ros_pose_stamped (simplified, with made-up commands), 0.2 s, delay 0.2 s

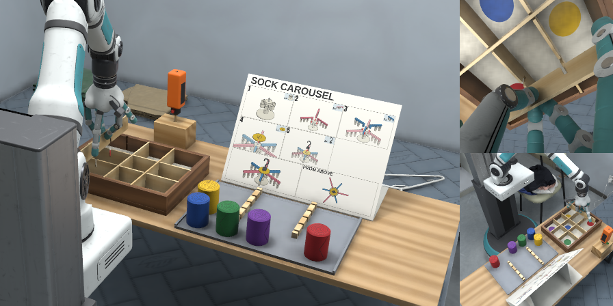R 614 218 444, 7 8 -99, 3 100 9, 2, tips 0 -9 147, 91 -30 145, 6 7 147, -6 7 147, -100 -32 140. Camera -841 -644 1257, 84 29 -46, 35 -93 6
pose: {position: {x: 0.6138, y: 0.2178, z: 0.4442}, orientation: {x: 0.019, y: 0.998, z: 0.042, w: 0.035}}
gripper: {position: 0.0023}
thumb: {thumb_x: 0.0000, thumb_y: -0.0094, thumb_z: 0.1468}
index: {index_x: 0.0912, index_y: -0.0300, index_z: 0.1446}
middle: {middle_x: 0.0059, middle_y: 0.0066, middle_z: 0.1468}
ring: {ring_x: -0.0065, ring_y: 0.0066, ring_z: 0.1471}
little: {little_x: -0.0996, little_y: -0.0324, little_z: 0.1402}

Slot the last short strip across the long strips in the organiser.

pose: {position: {x: 0.6141, y: 0.2185, z: 0.4273}, orientation: {x: 0.018, y: 0.998, z: 0.038, w: 0.040}}
gripper: {position: 0.0000}
thumb: {thumb_x: 0.0000, thumb_y: -0.0031, thumb_z: 0.1432}
index: {index_x: 0.0909, index_y: -0.0300, index_z: 0.1448}
middle: {middle_x: 0.0010, middle_y: 0.0014, middle_z: 0.1432}
ring: {ring_x: -0.0013, ring_y: 0.0018, ring_z: 0.1434}
little: {little_x: -0.1006, little_y: -0.0324, little_z: 0.1396}
